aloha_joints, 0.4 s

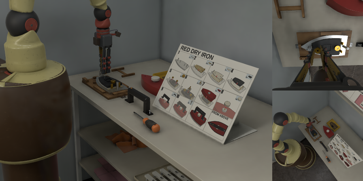R joints -5 5 42 108 0 25 -167, 459 37 91, 1 0 -100, -15 -99 0, 22. Torso joints 252. Base. Camera -667 -1412 701, 63 68 -37, 74 -68 1
[-0.083, 0.084, 0.740, 1.879, 0.004, 0.429, -2.907, 0.17, 0.252, 0.000, 0.000, 0.000]

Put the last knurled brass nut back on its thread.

[-0.081, 0.087, 0.738, 1.875, 0.004, 0.432, -2.909, 0.09, 0.252, 0.000, 0.000, 0.000]
